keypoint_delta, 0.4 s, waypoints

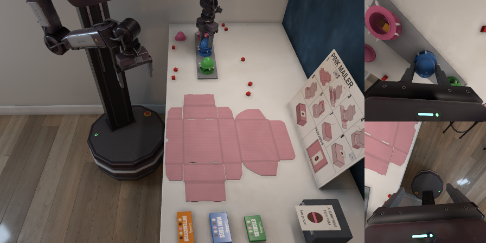R -185 712 845, 0 100 0, -86 0 -50, 110. L 118 824 1265, 0 100 -1, 65 0 -76, 50. Base. Camera 1698, 0 75 66, 100 1 0

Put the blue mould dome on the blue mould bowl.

R500500500500500500500500500 L500501498496500505503499498 B500500500
